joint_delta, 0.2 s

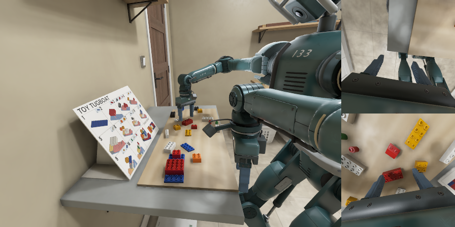R joints 88 67 -98 104 -93 80 -96, 440 -343 65, 1 0 -100, 73 69 1, 76. L joints 85 58 -93 138 -97 88 -112, 302 193 92, 0 1 -100, -21 -98 -1, 76. Torso joints 377. Base. Camera 437 571 401, 9 -94 -32, -99 -7 -7

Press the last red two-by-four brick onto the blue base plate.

R488524497486495487429500 L500500500500500500499500
